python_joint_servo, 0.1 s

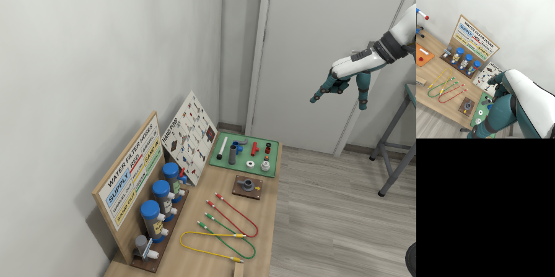R joints 53 120 102 121 -97 11, 233 -489 630, 0 0 -100, 100 0 0, 72, tips 15 -12 123, 15 105 124, 6 44 74, -10 40 66, -21 39 60. Torso joints 341. Base. Camera 402 126 1001, 20 -72 -67, -96 -27 -1
arm.servo_j([0.918, 2.086, 1.787, 2.117, -1.693, 0.188])
arm.gripper.move(0.072)
arm.move_thumb(0.015, -0.012, 0.123)
arm.move_index(0.015, 0.105, 0.124)
arm.move_middle(0.006, 0.044, 0.074)
arm.move_ring(-0.010, 0.040, 0.066)
arm.move_little(-0.021, 0.039, 0.060)
torso.move(0.341)
base.move(0.000, 0.000, 0.000)

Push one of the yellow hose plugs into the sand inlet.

arm.servo_j([0.919, 2.082, 1.784, 2.114, -1.696, 0.186])
arm.move_index(0.016, 0.106, 0.124)
